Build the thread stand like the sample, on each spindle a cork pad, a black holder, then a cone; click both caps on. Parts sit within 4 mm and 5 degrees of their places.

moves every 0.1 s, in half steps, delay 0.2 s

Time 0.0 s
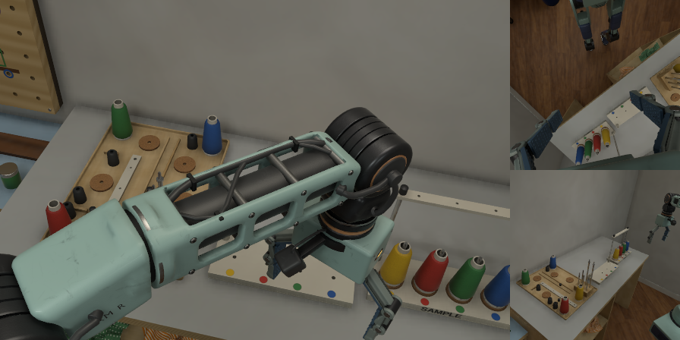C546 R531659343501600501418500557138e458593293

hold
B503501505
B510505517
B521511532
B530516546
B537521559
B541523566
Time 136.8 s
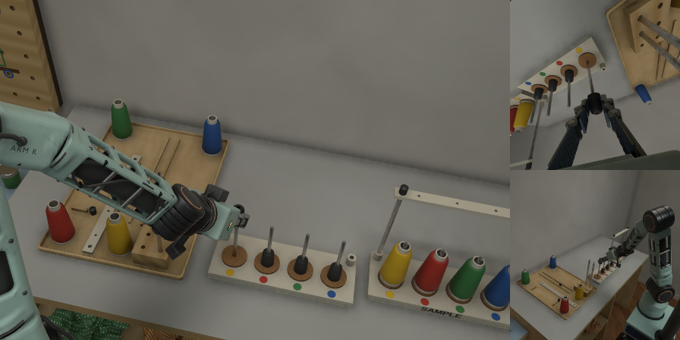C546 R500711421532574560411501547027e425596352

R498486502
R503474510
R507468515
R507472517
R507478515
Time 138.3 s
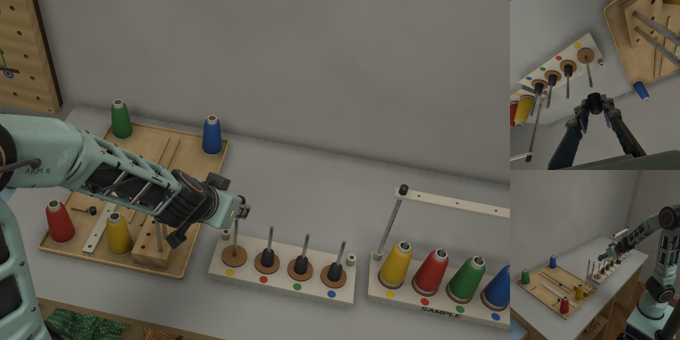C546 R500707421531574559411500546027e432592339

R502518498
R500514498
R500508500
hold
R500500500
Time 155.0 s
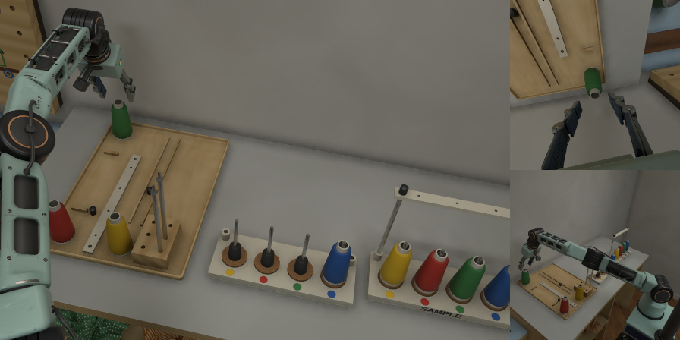C546 R418718522504591540400501509063e411657406

R496554500
R500546500
R500536500
R500520500
hold
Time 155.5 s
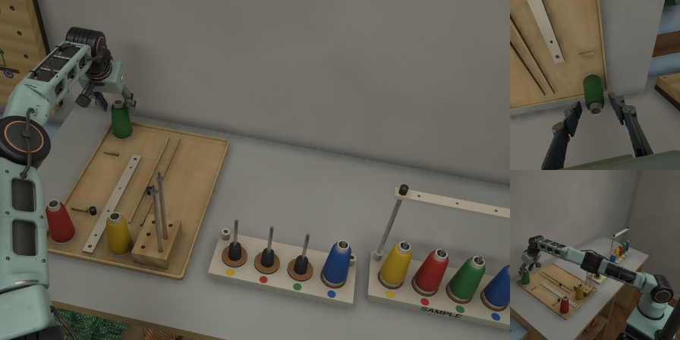C546 R418731522504591540400501509063e408661406

hold
R500500500500498500473
R500500500
hold
hold
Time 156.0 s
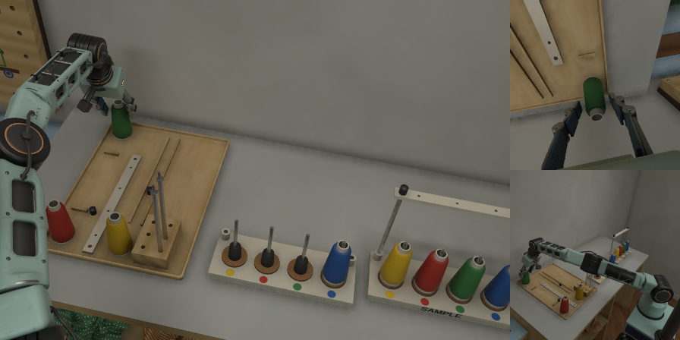C546 R418733522504591540400501508062e408662406

hold
hold
hold
hold
R500480498
R504458496500502500500e498484496
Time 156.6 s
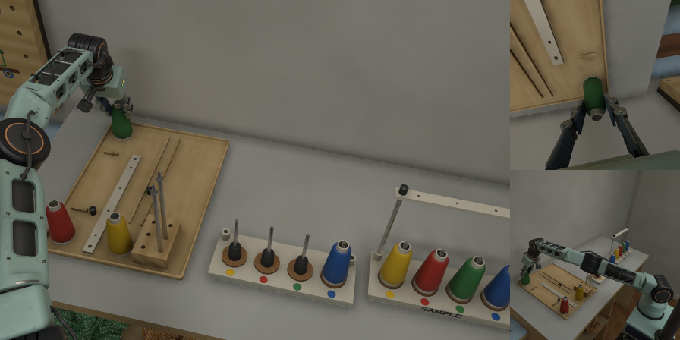C546 R418733522504591540400501508041e408662406

R520438482500506500500e487464487
R535434467500510500500
R550442452500514500500
R561456443498516500500
R567468439498518500500
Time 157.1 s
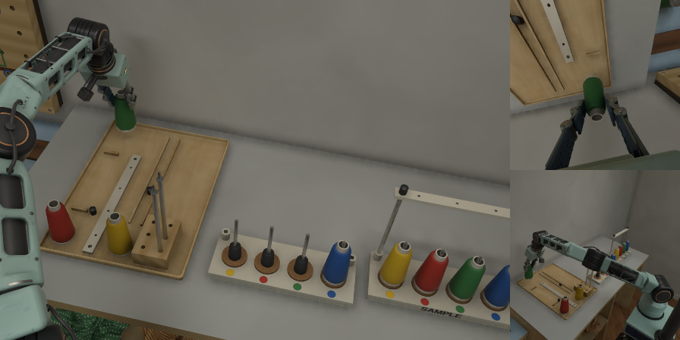C546 R425718515506591540401500515041e403650401

R572472436498520500500e481454468
R574474432498520500500e483458468
R576474430498520500500e489458469
R576472430498520498500
R576472432500522498500
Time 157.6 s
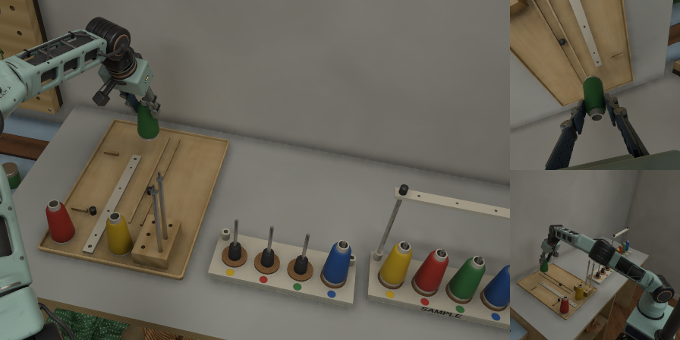C546 R443711499512591539405500530041e399638393

R576472432500522500500
R576474432498520500500e506472478
R578474430498520500500e506476482
R576474430498520498500
R576472430498520498500
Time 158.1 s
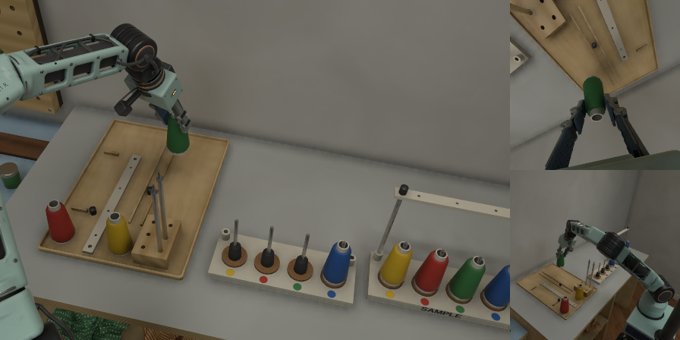C546 R464704481519591536412500548041e400627386

R576472430498522500500
R576474432500522500500e515482489
R578474430500520500500e515484491
R574474432500520500500
R574472432498520500500
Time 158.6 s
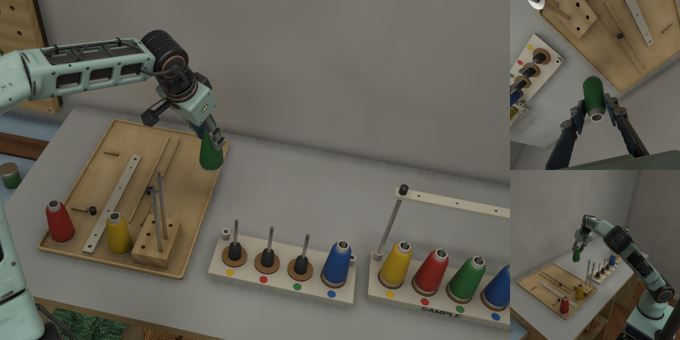C546 R485697462526591531423500564041e403620381

R574474432498520500500
R576474430500522500500e524490500
R576472430500522498500
R576472432498520498500
R576474432498520500500
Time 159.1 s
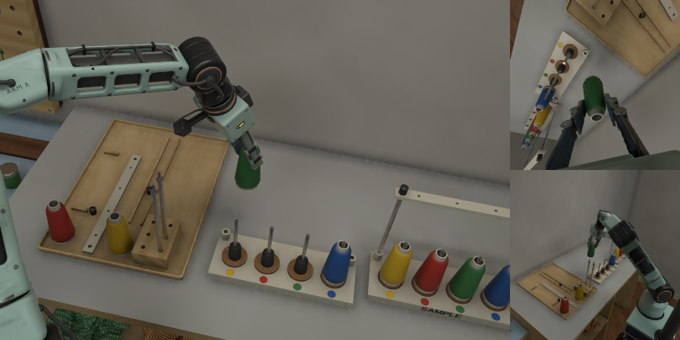C546 R506689443531591526437500578041e409616380

R576474432500520500500e536494505
R572478434500520498500e536498507
R570486438500520498500e537498509
R563504443500518500500e537502511
R554522452500514500500e533506513
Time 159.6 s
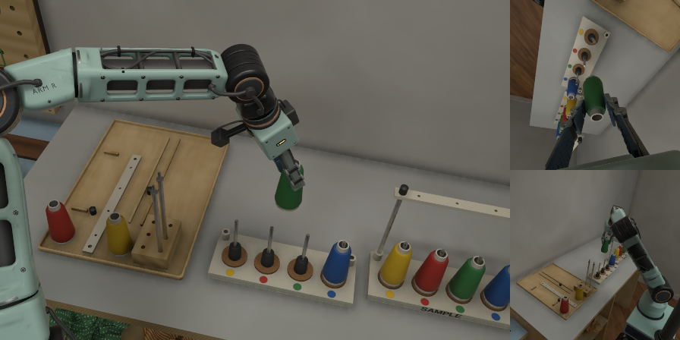C546 R526683425536591519453500588041e419613380

R533530471
R513526487500504498500
R500516496
R500506500
hold
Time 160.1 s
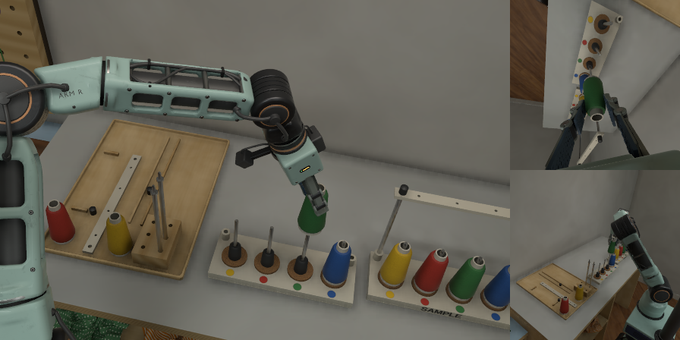C546 R536689416537591516461500592041e426614383

hold
R500518500
R500540500
R500554498
R498558500
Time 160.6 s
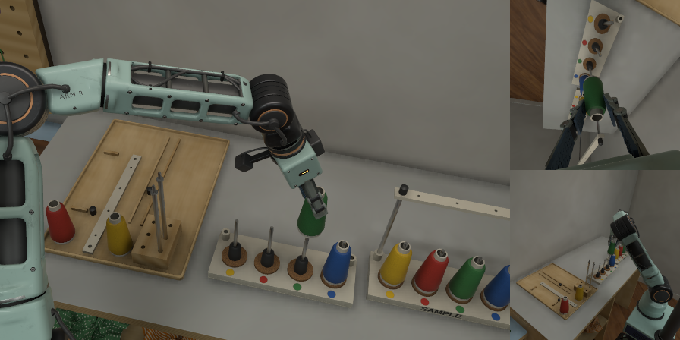C546 R536692416537591516461500592041e426615383

R498568500e506518519
R500578500e510522523
R500582500e516520521
R500582498e518518520
R498570498
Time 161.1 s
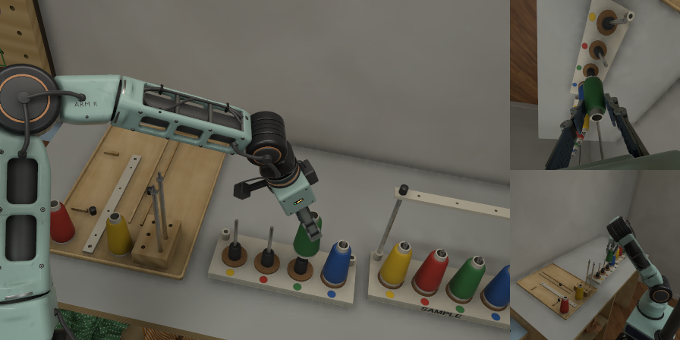C546 R536710417538591516461500592041e428618387

R498552500
R498534500
R500526500500500500515
R500512500
R500502500
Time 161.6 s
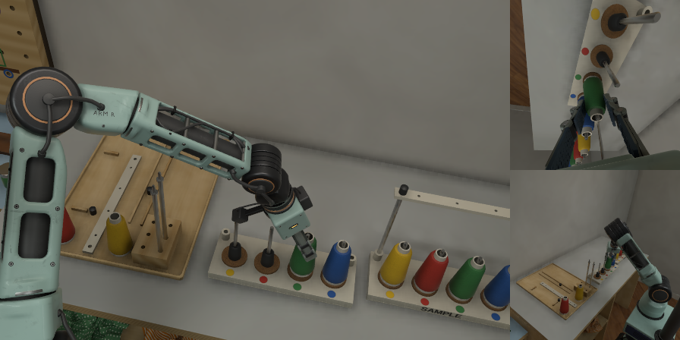C546 R536726416538591516461500592041e433622391

hold
R500500500
hold
hold
R500478500
R500452500
